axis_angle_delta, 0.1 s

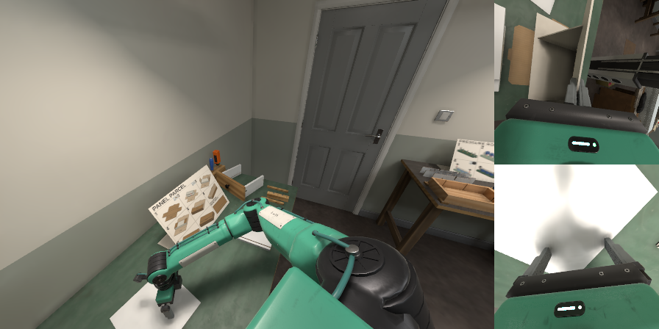R 531 -79 15, 0 0 -100, 82 -57 0, 108. L 306 281 260, -28 -53 -80, -80 -33 50, 3. Base. Head -46 30. Camera 117 -63 786, 60 -62 -50, -72 -70 0

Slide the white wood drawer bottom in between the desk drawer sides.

right position: -3.2 -1.3 -0.5; rotation: -0.13 0.01 -0.99 5.3; gripper: 10.8
left position: 0.0 0.0 0.1; rotation: -0.39 0.92 0.01 0.3; gripper: 0.0
base: 0.0 0.0 0.0
